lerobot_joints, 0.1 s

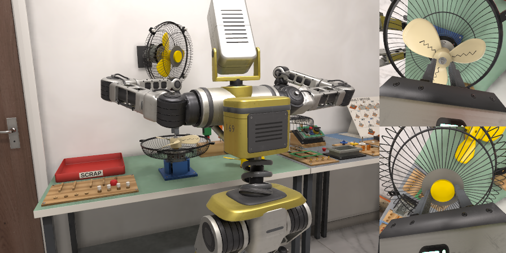R joints 145 89 -123 110 -81 110 -117, 327 -435 237, 0 0 -100, 65 76 0, 54. L joints 105 31 -94 104 104 -91 -18, 410 91 200, -1 0 -100, 100 -1 -1, 32. Torso joints 379. Base. Camera -714 473 407, 92 -37 -16, -38 -92 -4
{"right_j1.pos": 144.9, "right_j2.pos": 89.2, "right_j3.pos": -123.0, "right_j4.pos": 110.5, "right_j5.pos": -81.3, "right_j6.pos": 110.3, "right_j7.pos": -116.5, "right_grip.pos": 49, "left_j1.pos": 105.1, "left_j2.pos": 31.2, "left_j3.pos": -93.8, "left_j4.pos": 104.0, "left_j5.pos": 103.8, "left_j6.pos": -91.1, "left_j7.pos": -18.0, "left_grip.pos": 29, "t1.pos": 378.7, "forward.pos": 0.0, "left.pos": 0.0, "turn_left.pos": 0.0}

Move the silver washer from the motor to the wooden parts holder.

{"right_j1.pos": 145.0, "right_j2.pos": 89.1, "right_j3.pos": -122.9, "right_j4.pos": 110.5, "right_j5.pos": -81.3, "right_j6.pos": 110.4, "right_j7.pos": -116.5, "right_grip.pos": 40, "left_j1.pos": 103.3, "left_j2.pos": 31.3, "left_j3.pos": -94.8, "left_j4.pos": 104.9, "left_j5.pos": 101.8, "left_j6.pos": -89.6, "left_j7.pos": -17.4, "left_grip.pos": 27, "t1.pos": 378.8, "forward.pos": 0.0, "left.pos": 0.0, "turn_left.pos": 0.0}
